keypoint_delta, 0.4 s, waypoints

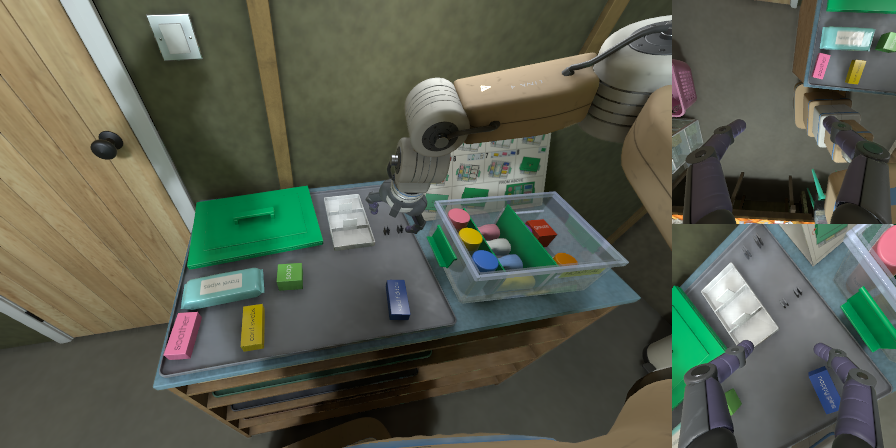R 127 446 445, 1 92 40, 86 20 -47, 71, tips 0 -44 146, 0 43 147. L -440 215 143, 0 100 0, 95 0 31, 91, tips 0 54 146, 0 -53 147. Base. Head -18 46. Camera 600, 0 72 69, 100 0 0

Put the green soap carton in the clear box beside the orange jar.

R383540460456498473484500526t500500500i500500500 L499500500504500501496501498t500501500i500500500 B500500500 E500500
